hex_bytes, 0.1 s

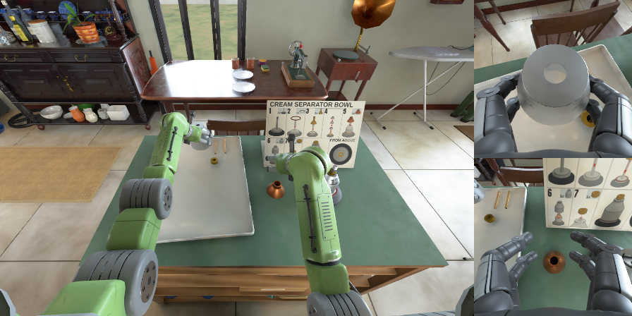R 164 525 487, -4 71 70, 100 0 6, 59, tips 19 -39 146, 18 35 147, -18 36 146, -18 -35 146. L -177 598 712, 18 77 62, 96 0 -28, 91, tips 19 55 147, 18 -52 147, -18 -52 147, -18 53 147. Base. Camera 691, 0 72 70, 100 0 0

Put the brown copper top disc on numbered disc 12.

75B80D8AC8008008008A2800800800800800800800800800800800800800800800800800800677800800800800800800800800800800800800800800800
